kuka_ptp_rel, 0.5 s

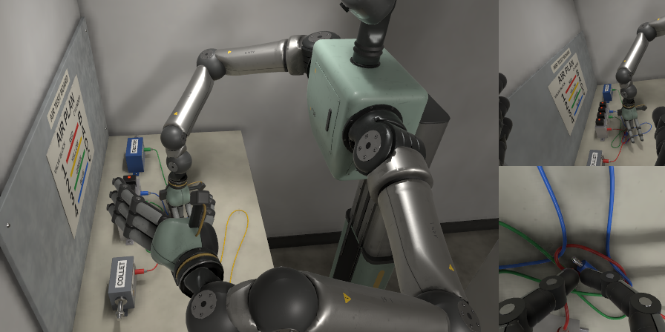R joints 75 30 -107 90 -59 -18 34, 524 -136 929, 11 4 -99, -40 92 -1, 0, tips 0 -12 144, 23 101 130, 0 6 145, -23 100 132. L joints 28 79 2 93 -59 62 130, 511 359 1484, 28 -96 -10, -91 -23 -34, 126, tips 0 76 145, 23 -74 147, 0 -74 147, -23 -74 147. Torso joints 937. Base. Camera 472 839 1939, -15 -76 -63, -99 15 5

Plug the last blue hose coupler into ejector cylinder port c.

R: PTP_REL {A1 -2.93, A2 -1.74, A3 2.56, A4 -3.10, A5 -2.38, A6 -2.21, A7 13.36}
R: GRIP(5.3)
R: SET_thumb({thumb_x 0.0, thumb_y 1.2, thumb_z 0.1})
